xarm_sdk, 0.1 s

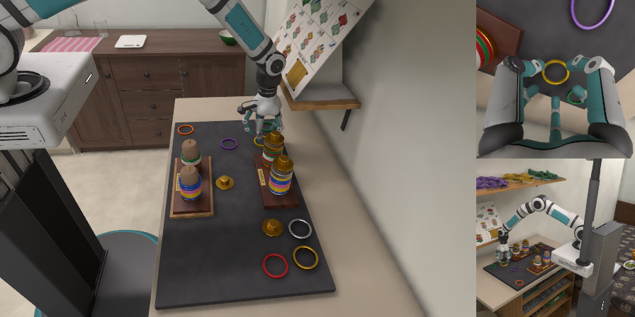R 660 192 888, 0 0 -100, 44 90 0, 66, tips 0 -41 147, 39 -13 147, 24 33 147, -24 33 147, -39 -13 147. Base. Camera 473 -573 1464, 10 73 -67, 99 -11 3
arm.set_servo_cartesian([659.5, 191.9, 887.9, -179.8, 0.1, 154.0])
arm.set_gripper_position(357)
arm.move_thumb(0.0, -41.3, 147.3)
arm.move_index(38.9, -12.9, 146.9)
arm.move_middle(23.8, 33.2, 146.9)
arm.move_ring(-24.5, 33.4, 147.1)
arm.move_little(-39.3, -12.6, 146.8)
base.move(0.0, 0.0, 0.0)

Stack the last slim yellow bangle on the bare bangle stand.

arm.set_servo_cartesian([659.7, 192.0, 879.8, -179.8, 0.1, 154.0])
arm.move_thumb(0.0, -41.4, 147.3)
arm.move_index(39.5, -12.4, 146.8)
arm.move_middle(23.8, 33.4, 146.9)
arm.move_ring(-23.9, 33.1, 147.0)
arm.move_little(-39.2, -12.7, 146.7)
